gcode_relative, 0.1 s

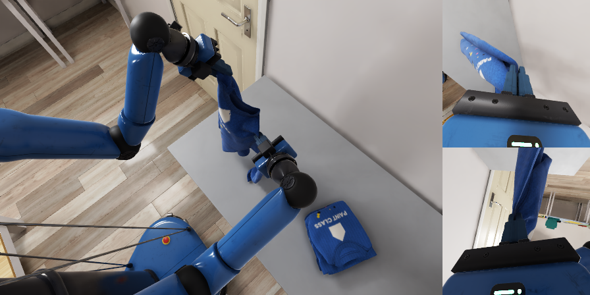R 598 -36 350, 30 81 -51, -92 10 -38, 3. L 609 121 485, 61 -18 -77, 67 -40 62, 7. Base. Camera 352 -263 985, 20 39 -90, 78 -62 -9

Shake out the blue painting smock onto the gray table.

T1 G91 G1 X2.0 Y-5.1 Z7.5 A-2.5 B-1.2 C-1.8 S1.4
T2 G91 G1 X1.1 Y0.2 Z1.3 A-0.5 B0.4 C1.5 S6.0
